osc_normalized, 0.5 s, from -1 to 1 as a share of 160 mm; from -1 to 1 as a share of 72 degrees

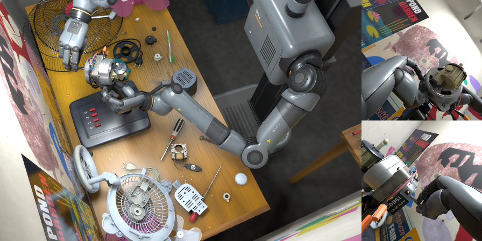R 766 -61 400, 36 37 -86, 46 73 50, 2, tips 16 38 123, 24 56 124, 6 56 124, -14 43 56. L 696 21 370, 61 -71 34, -63 -70 -33, 5, tips 18 -30 107, 25 -59 109, 6 -44 68, -13 -40 60. Base. Camera 675 587 1384, -16 -35 -93, -95 32 4

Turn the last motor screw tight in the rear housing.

[0.000, 0.000, 0.000, 0.000, 0.000, 0.000, 1.00, 0.000, 0.000, 0.000, 0.000, 0.000, 0.000, 0.000, 0.000, 0.000, 0.000, 0.000, 0.000, 0.002, 0.002, -0.001, -0.025, 0.039, 0.026, 0.99, -0.004, -0.035, -0.001, -0.008, 0.032, 0.000, 0.000, 0.002, 0.025, 0.001, 0.001, 0.028, 0.000, 0.000, 0.000]
